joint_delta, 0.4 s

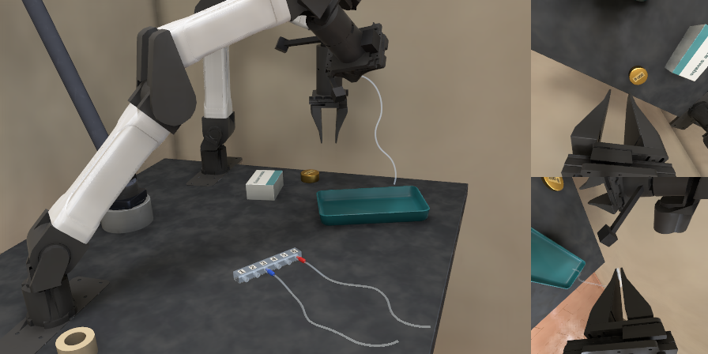R joints 45 46 28 56 73 63, 418 176 251, 32 72 -62, 3 64 77, 5. L joints -8 4 107 71 89 95, 345 292 95, -3 -2 -100, -98 -21 4, 28. Camera 593 -820 447, -32 88 -36, 95 31 -7

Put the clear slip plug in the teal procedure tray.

R500518516490481476495 L500500500500500500499
